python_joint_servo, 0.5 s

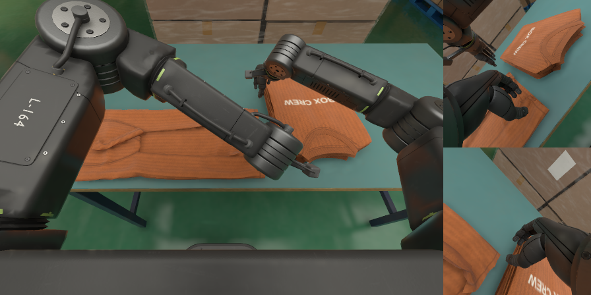R joints 72 35 -75 93 47 -72 53, 611 -122 113, -1 0 -100, 100 9 -1, 29, tips 12 19 105, 18 60 105, 3 60 105, -11 60 102, -23 62 92. L joints 100 -1 -108 118 54 -81 113, 365 -116 116, 0 0 -100, -97 25 0, 28, tips 13 -19 104, 17 -59 105, 3 -60 105, -11 -60 102, -23 -62 92. Torso joints 691. Base. Head 0 58. Camera 123 -2 546, 53 0 -85, 0 -100 0
right.servo_j([1.248, 0.618, -1.301, 1.627, 0.814, -1.255, 0.933])
right.gripper.move(0.029)
right.move_thumb(0.012, 0.019, 0.105)
right.move_index(0.018, 0.060, 0.105)
right.move_middle(0.003, 0.060, 0.105)
right.move_ring(-0.011, 0.060, 0.102)
right.move_little(-0.023, 0.062, 0.092)
left.servo_j([1.746, -0.020, -1.883, 2.067, 0.942, -1.419, 1.968])
left.gripper.move(0.028)
left.move_thumb(0.013, -0.019, 0.104)
left.move_index(0.017, -0.059, 0.105)
left.move_middle(0.003, -0.060, 0.105)
left.move_ring(-0.011, -0.060, 0.102)
left.move_little(-0.023, -0.062, 0.092)
torso.move(0.691)
base.move(0.000, 0.000, 0.000)
head.move(0.000, 1.013)

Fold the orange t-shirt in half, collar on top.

right.servo_j([1.200, 0.585, -1.325, 1.570, 0.749, -1.201, 0.966])
right.gripper.move(0.030)
right.move_thumb(0.013, 0.018, 0.105)
right.move_index(0.018, 0.061, 0.105)
right.move_middle(0.003, 0.061, 0.105)
right.move_ring(-0.011, 0.061, 0.102)
right.move_little(-0.023, 0.063, 0.092)
left.servo_j([1.706, -0.070, -1.964, 2.034, 0.896, -1.419, 2.071])
left.gripper.move(0.030)
left.move_index(0.017, -0.060, 0.105)
left.move_middle(0.003, -0.061, 0.105)
left.move_ring(-0.011, -0.061, 0.102)
left.move_little(-0.023, -0.063, 0.092)
